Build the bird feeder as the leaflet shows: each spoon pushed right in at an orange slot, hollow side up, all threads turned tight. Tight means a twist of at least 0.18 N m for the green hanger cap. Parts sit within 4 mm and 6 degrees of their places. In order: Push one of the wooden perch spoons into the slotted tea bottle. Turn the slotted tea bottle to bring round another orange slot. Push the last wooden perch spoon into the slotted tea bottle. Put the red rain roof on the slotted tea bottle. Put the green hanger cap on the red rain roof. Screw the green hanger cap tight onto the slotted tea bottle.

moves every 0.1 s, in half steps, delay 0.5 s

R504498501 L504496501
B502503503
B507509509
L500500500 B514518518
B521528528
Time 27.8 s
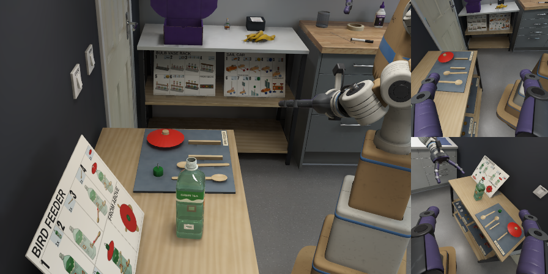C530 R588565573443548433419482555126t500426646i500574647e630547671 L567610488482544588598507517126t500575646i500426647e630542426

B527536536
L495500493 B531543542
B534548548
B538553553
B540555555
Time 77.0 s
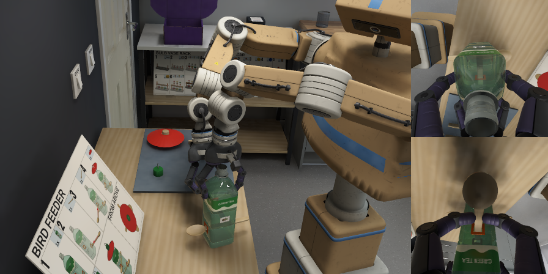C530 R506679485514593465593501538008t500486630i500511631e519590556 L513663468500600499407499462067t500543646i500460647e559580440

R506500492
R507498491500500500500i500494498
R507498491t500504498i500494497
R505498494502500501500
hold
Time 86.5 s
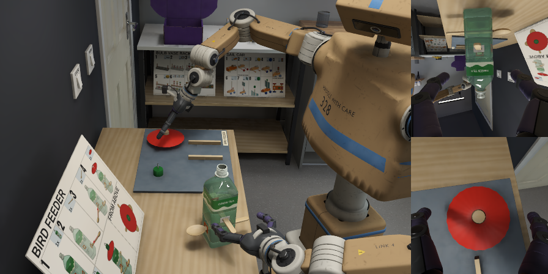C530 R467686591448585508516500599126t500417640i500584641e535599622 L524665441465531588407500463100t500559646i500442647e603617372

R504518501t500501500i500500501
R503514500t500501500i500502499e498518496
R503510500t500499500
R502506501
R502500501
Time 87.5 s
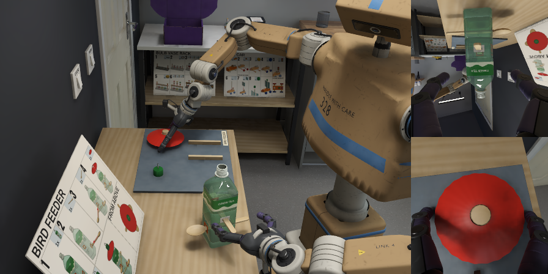C530 R467698591448585508515500599126t500418642i500581642e533605621 L524665441465531588407500463100t500559646i500442647e603617372

hold
Rt500507503i500495503
Rt500503501i500498501
Rt500500499i500494503
Rt500502501i500490504
hold
R503494500t500506503i500491503
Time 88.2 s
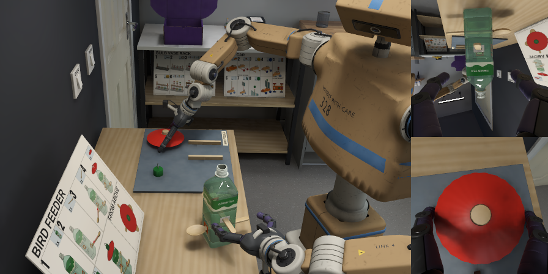C530 R467698591448585508515500599126t500423645i500579644e534605621 L524665441465531588407500463100t500559646i500442647e603617372

R503490500t500507503i500493503
R502486501
R502476501t500506502
R503464500
R502450497
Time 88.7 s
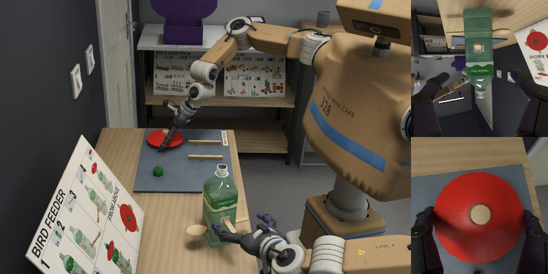C530 R467698591448585508515500599126t500423645i500576646e534605621 L524665441465531588407500463100t500559646i500442647e603617372

R503442493
R503440480497496500500
R505446458494490501500
R510448433494484501500
R516448410492478501500
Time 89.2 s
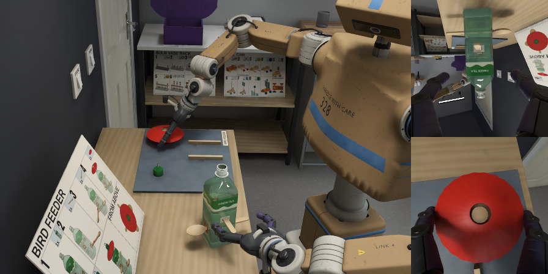C530 R467690591447585508515500599126t500424645i500577645e535602622 L524665441465531588407500463100t500559646i500442647e603617372

R523448398489474501500
R531448394489472501500
R532446395490470503500e480472471
R531448400493472502500
R531450404493472502500
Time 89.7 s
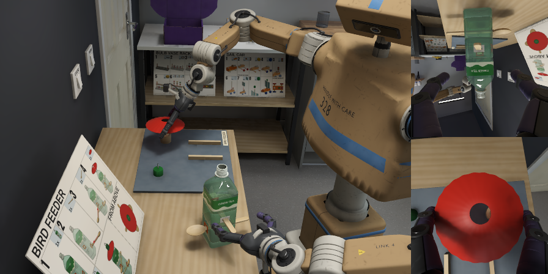C530 R469676577446584498504505600126t500424645i500577645e534597621 L524665441465531588407500463100t500559646i500442647e603617372

R530448401494472501500
R531446400496470502500
R534444399496470502500
R541444400499468502500e481462447
R548448408500468503500e485460445
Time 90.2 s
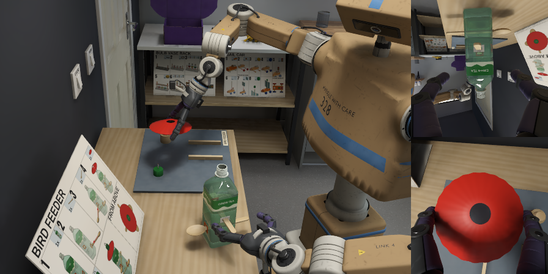C530 R477663549448582478478512597126t500424645i500577645e530591615 L524665441465531588407500463100t500559646i500442647e603617372

R551450410503468502500
R554450407503466502500
R553450404507464503500
R553452404510462503500
R551456405512464504500
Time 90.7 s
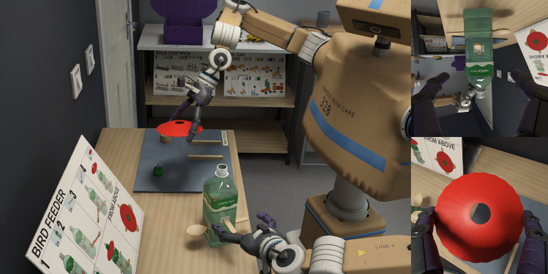C530 R487650523455581463452513587126t500424645i500577645e525581601 L524665441465531588407500463100t500559646i500442647e603617372

R547466409512468504500
R545478415510476503500e510474411
R542488416506484502500e514480409
R538498418
R531506423
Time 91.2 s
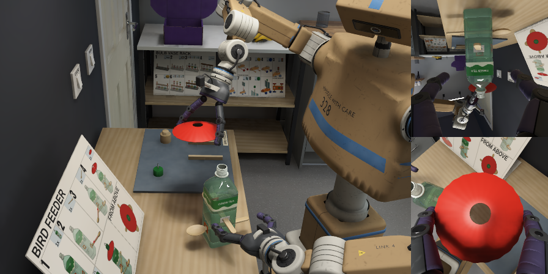C530 R500638497465583457426505568126t500424645i500577645e523571580 L524665441465531588407500463100t500559646i500442647e603617372

R526508439
R518508458
R512506479499498502500
R506504489
hold
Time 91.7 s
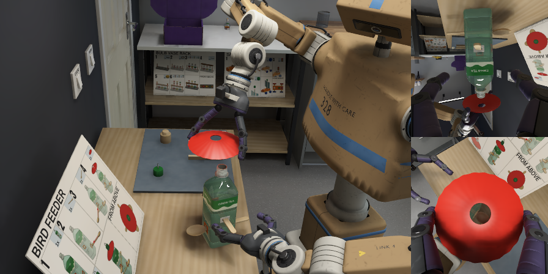C530 R511636474469585457418500558126t500424645i500577645e527567557 L524665441465531588407500463100t500559646i500442647e603617372

R503498500
R503498502
hold
hold
hold
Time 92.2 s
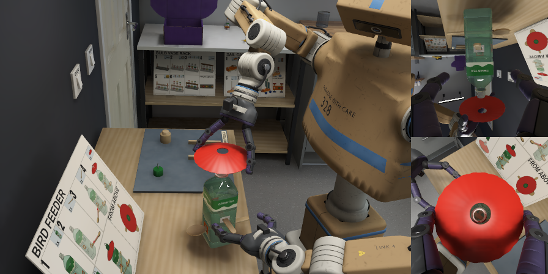C530 R513638467469585457418499557126t500424645i500577645e529568550 L524665441465531588407500463100t500559646i500442647e603617372

hold
R502496507
hold
hold
R502498504
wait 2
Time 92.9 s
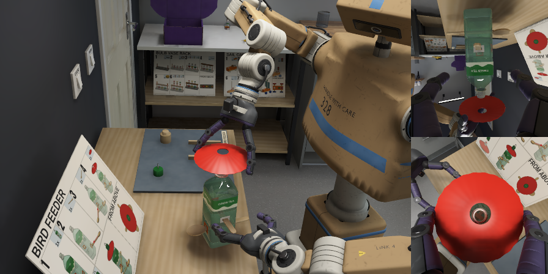C530 R513638467469585457418500557126t500424645i500577645e529568550 L524665441465531588407500463100t500559646i500442647e603617372

R503502502
R503510502
R502522504
R502532504499500502500
R502538504
R502540504
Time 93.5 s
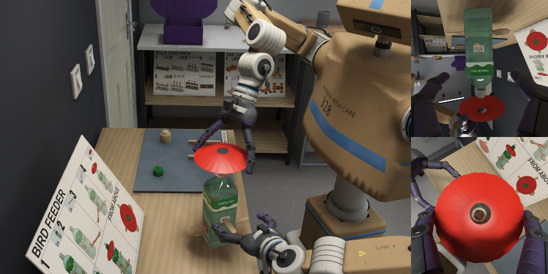C530 R513638467469585457418500557126t500424645i500577645e529568550 L524665441465531588407500463100t500559646i500442647e603617372

R503534502
R505530504
R502524504
R502520504
R500514503
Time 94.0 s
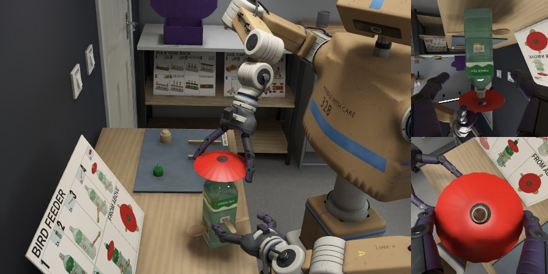C530 R513646468469585457418499557126t500424645i500577645e526573549 L524665441465531588407500463100t500559646i500442647e603617372

R502508504
hold
hold
Ri500494502
Rt500502501i500498501
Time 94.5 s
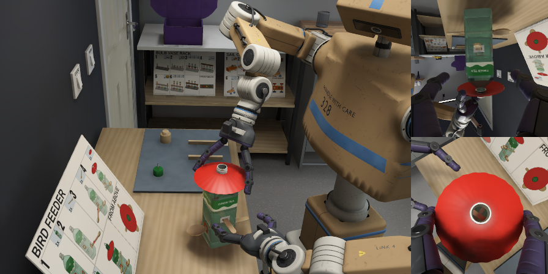C530 R513654468469585457418499557126t500424645i500577645e525577548 L524665441465531588407500463100t500559646i500442647e603617372

Rt500499500i500501500
Rt500497499i500503499
Rt500495497i500504497
Rt500493496i500505496
Rt500496497i500503498
Ri500501499
Rt500501500
hold
Ri500499500
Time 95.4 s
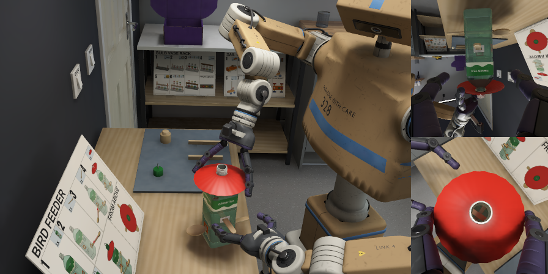C530 R513655468469585457418499557126t500420643i500580644e525578548 L524665441465531588407500463100t500559646i500442647e603617372

R502492501
R502484501
R503468502
R502452504
R502446504
R502452504
